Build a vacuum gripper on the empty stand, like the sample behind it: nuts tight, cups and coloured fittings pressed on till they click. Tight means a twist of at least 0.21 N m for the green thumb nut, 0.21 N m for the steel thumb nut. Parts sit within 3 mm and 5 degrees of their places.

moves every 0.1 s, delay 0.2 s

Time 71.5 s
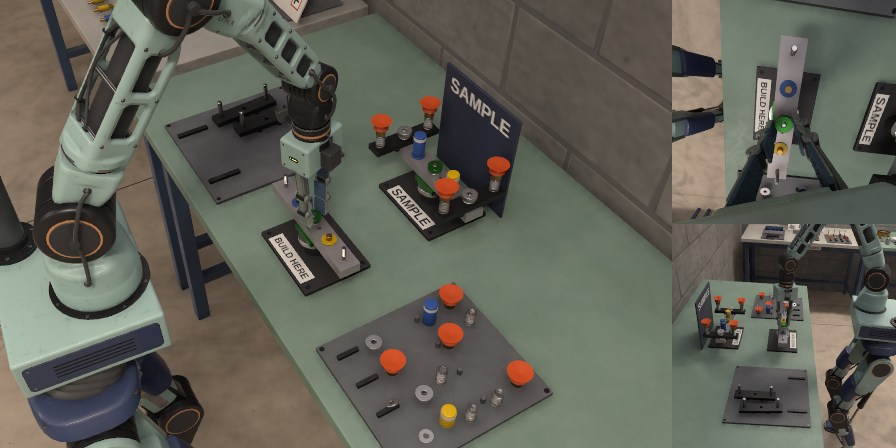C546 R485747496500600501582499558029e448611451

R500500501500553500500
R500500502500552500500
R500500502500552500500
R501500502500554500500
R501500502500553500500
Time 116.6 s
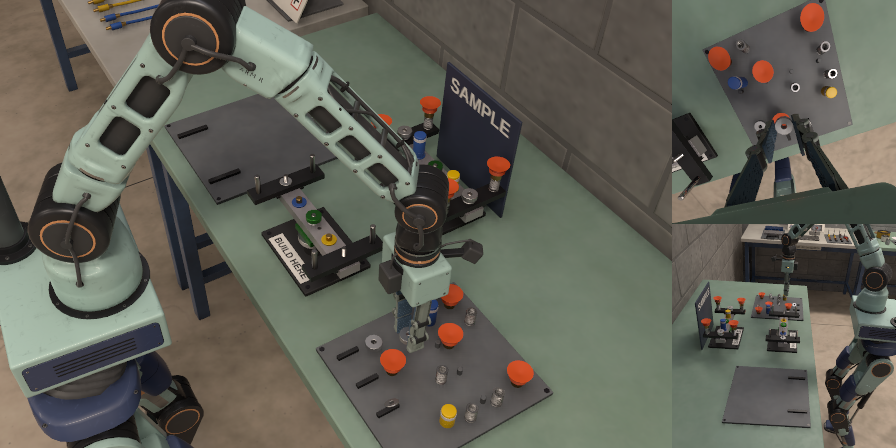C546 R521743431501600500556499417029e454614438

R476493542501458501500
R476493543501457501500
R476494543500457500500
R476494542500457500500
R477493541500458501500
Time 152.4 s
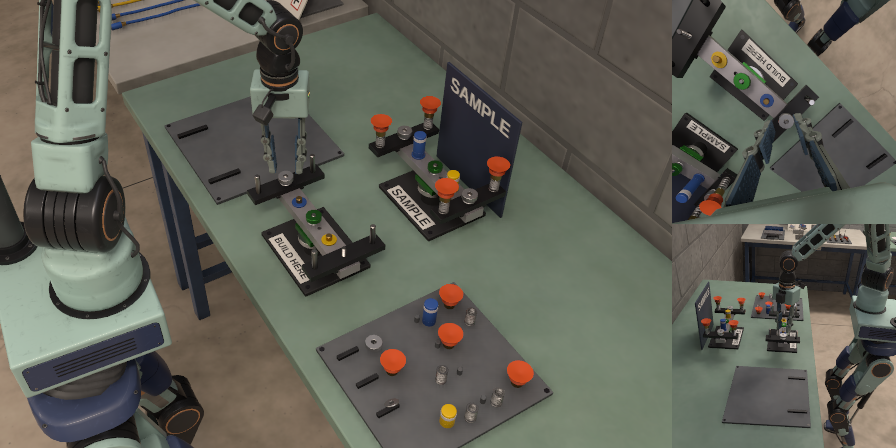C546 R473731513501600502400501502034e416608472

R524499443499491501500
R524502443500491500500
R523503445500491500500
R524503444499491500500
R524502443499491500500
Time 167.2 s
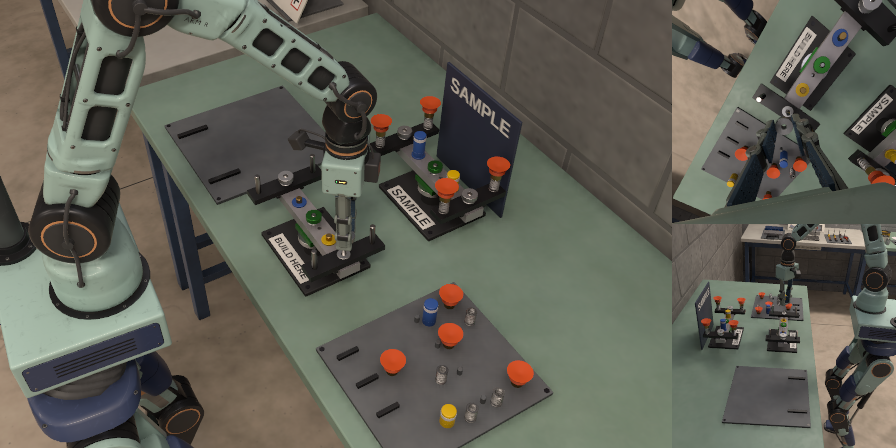C546 R499736472500600499502501600029e441607441

R500508500
R500504500
R500502500
hold
hold
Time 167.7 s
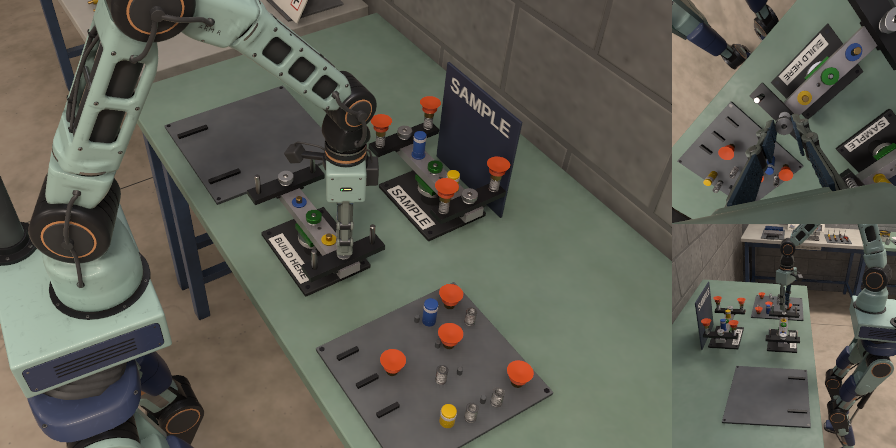C546 R499740472500600500498500600029e444609441

R500500500
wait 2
R500500501500499499490
R500501502
R500502502
R500503500
R500505500
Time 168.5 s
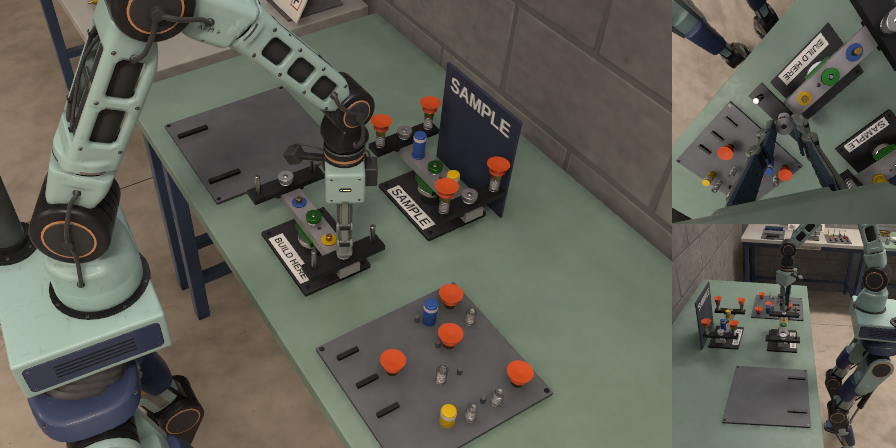C546 R498740473501600500497500600028e444609441

R499508500
R500509500
R500507500
R500504500
hold
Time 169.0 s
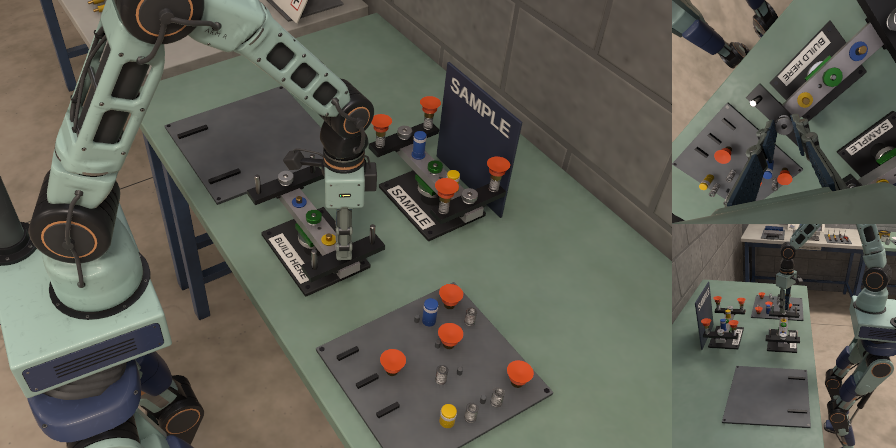C546 R498744473501600500498500600028e446610442

hold
R500502500500523500500
R500502500500545500500
R500502500500551500500e495499514
R500502500500553500500
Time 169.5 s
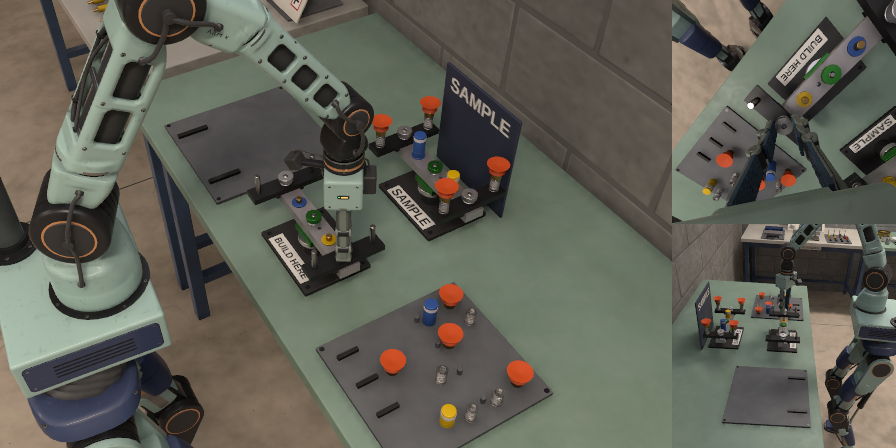C546 R498744473501600500521499598028e446610444

R500501500500553500500
R500501500500554500500
R500501500500554500500
R500501499500552500500
R500501499500553500500
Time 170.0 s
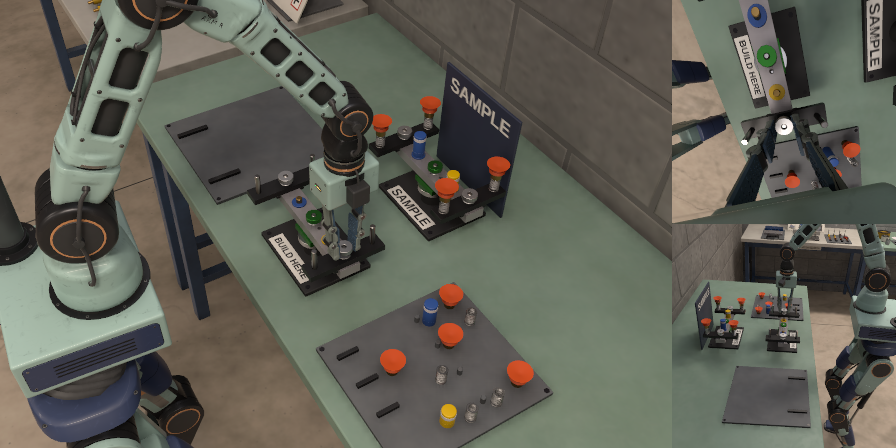C546 R498744473501600501594499535028e443609450

R500501500500553500500
R500501500500552500500
R499501500500553500500
R499501500500553500500
R499501500500553500500
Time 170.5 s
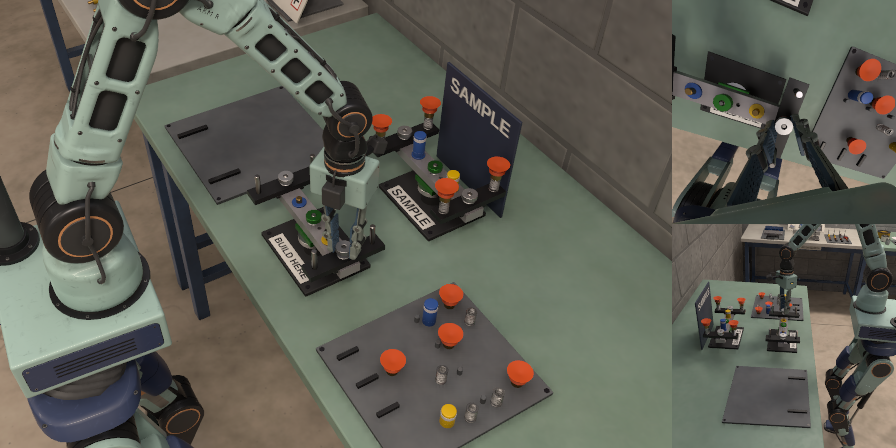C546 R499744473501600501573500431028e441610455

R499501500500552500500e495501515
R499501500500552500500
R499501500500552500500
R499501500500552500500
R499501500500553500500
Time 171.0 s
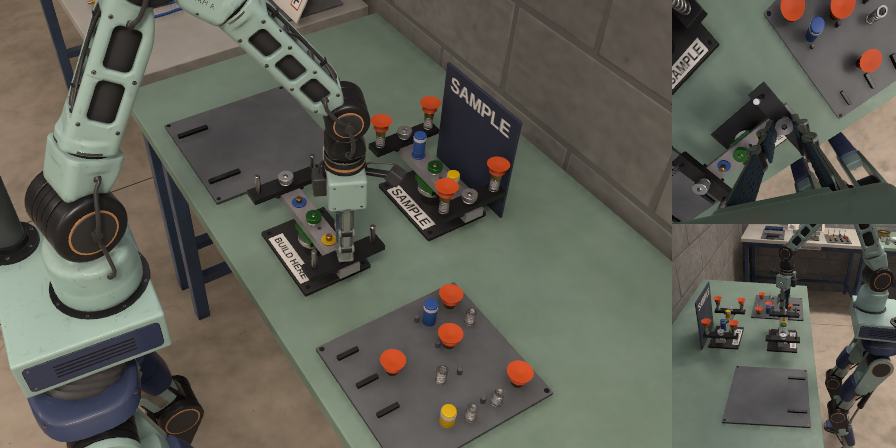C546 R499744473501600501481501402028e439610462

R499501501500552500500
R499501501500553500500
R499500501500552500500
R499500501500553500500
R499500501500553500500
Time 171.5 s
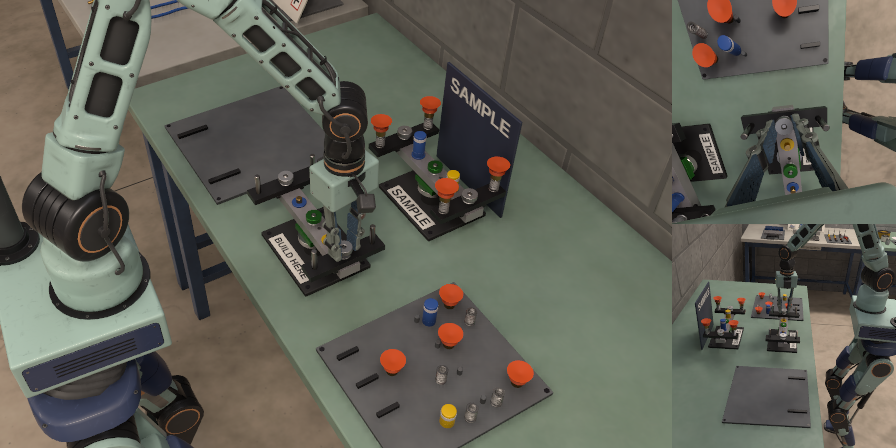C546 R499744473501600500411501454028e436612470

R499500501500552500500
R500500501501549500500e494508519
R500500501501530500500
R500500501500510500500
hold
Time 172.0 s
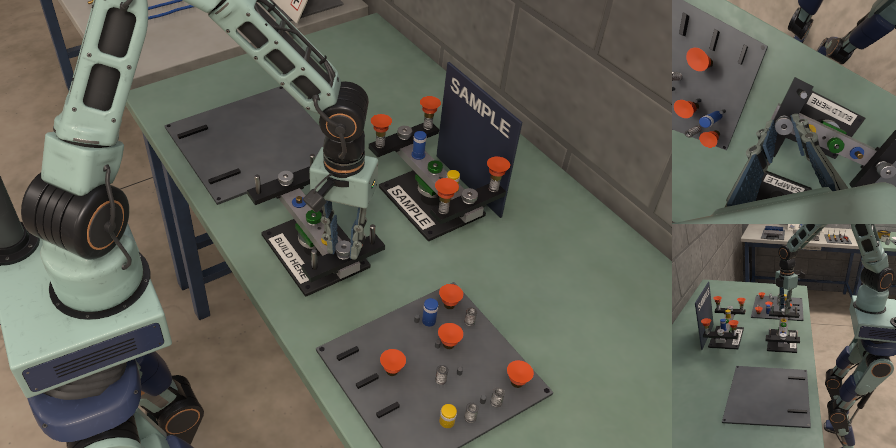C546 R499745473501600501411501545028e433615478

hold
R500500501500500500510
R500500501500500500509
hold
R500500500
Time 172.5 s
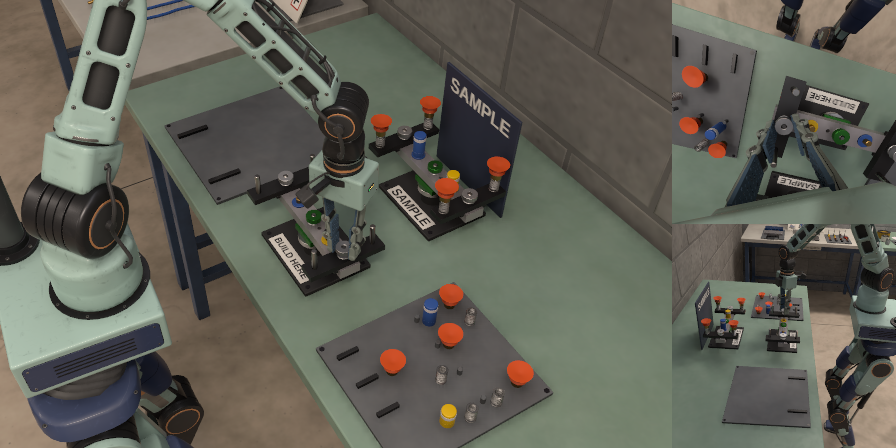C546 R498745473501600501413501549038e433615478

R500500500500496500500
R500500500500477500500
R500500499500457500500
R500500500500449500500
R500500500500447500500
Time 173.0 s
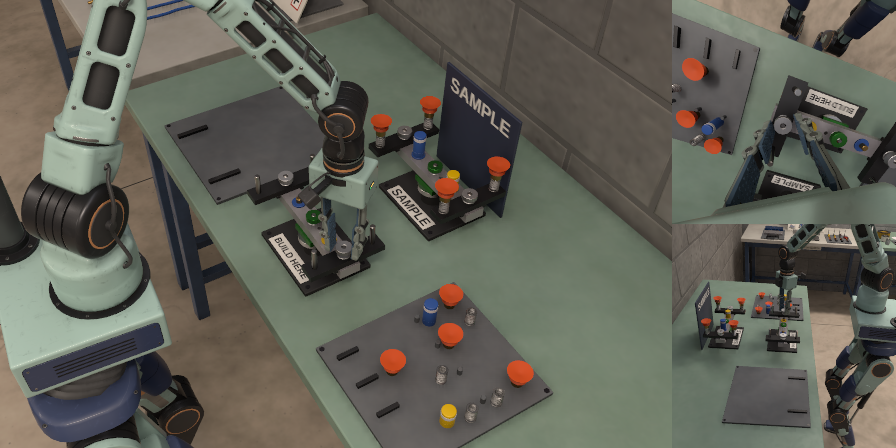C546 R498745473501600501404501526037e435614475

R500500500500447500500
R500500500500447500500
R500500500500447500500
R500500500500447500500
R500500499500449500500
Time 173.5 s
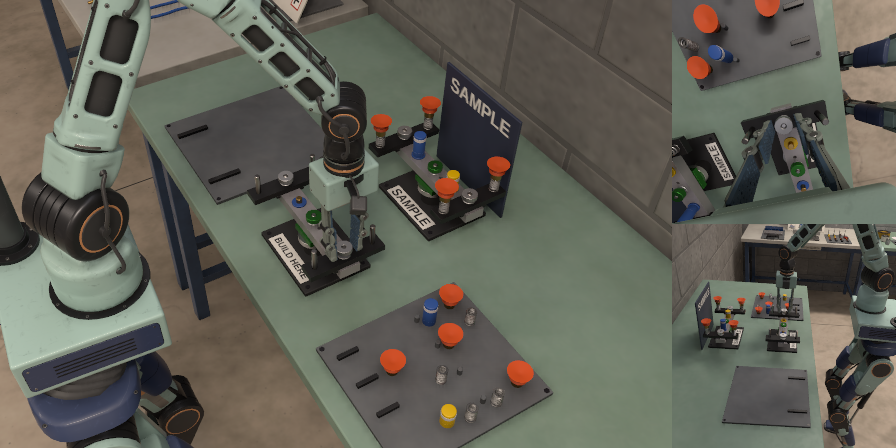C546 R498745473501600501434501425037e438611466

R500500500500448500500
R500500500500447500500
R500500500500447500500
R500500500500448500500
R500500500500447500500
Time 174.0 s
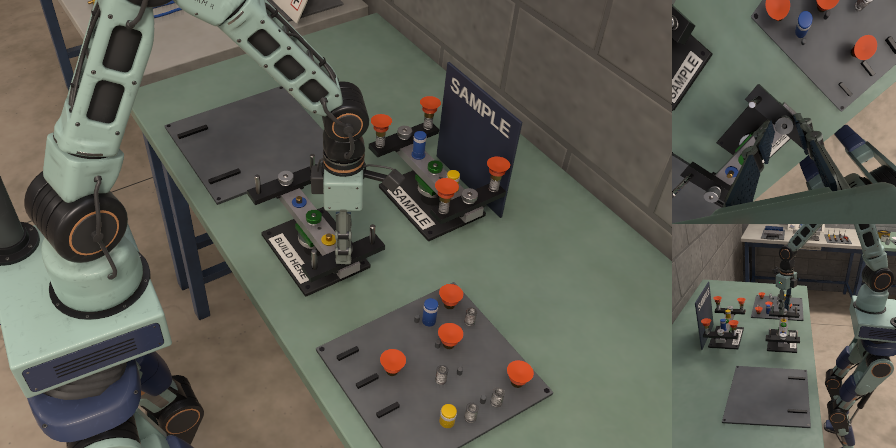C546 R498745473501600501517500402037e440610459

R500500500500448500500
R500500500500447500500
R500500500500448500500
R501500499500448500500
R501500500500447500500
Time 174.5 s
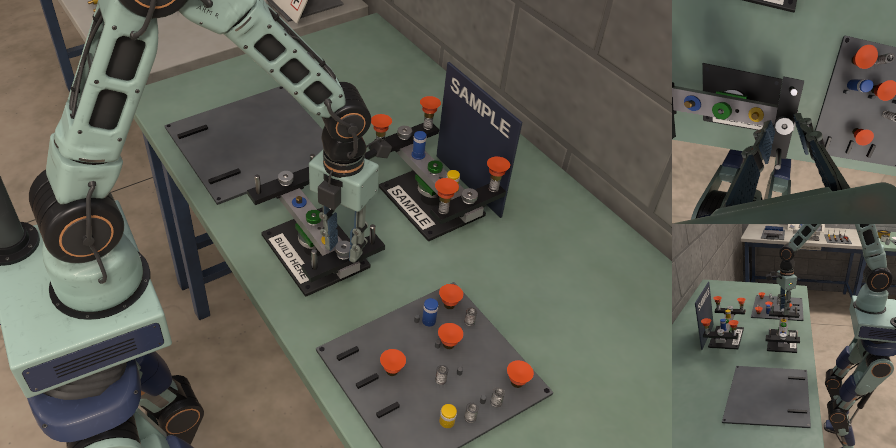C546 R498745473501600501596499471037e442609453

R500500500500448500500
R499500500500447500500
R499500500500448500500e502500493
R500500500500447500500
R500500500500447500500
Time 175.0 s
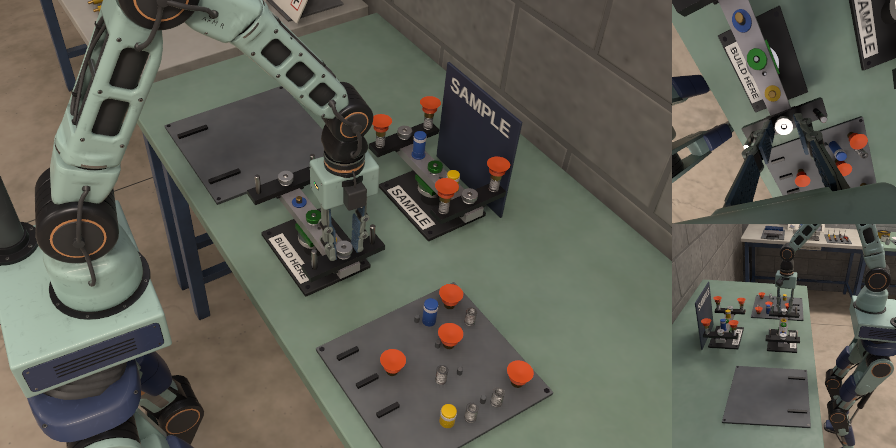C546 R498745473501600501582499558037e445610447

R501500499500447500500
R500500500500452500500
R500500500500471500500
R500500500500490500500
hold
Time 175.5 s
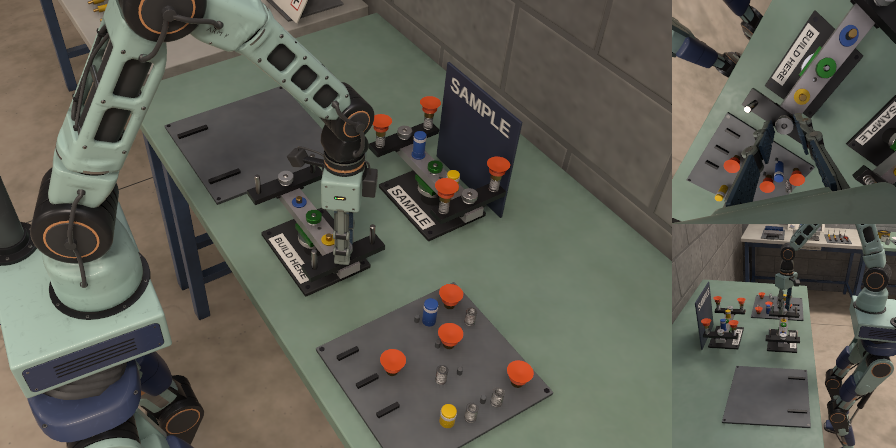C546 R499745473501600500499500600037e447610442

R500500500500501500481
hold
R500500500500500500500
hold
hold
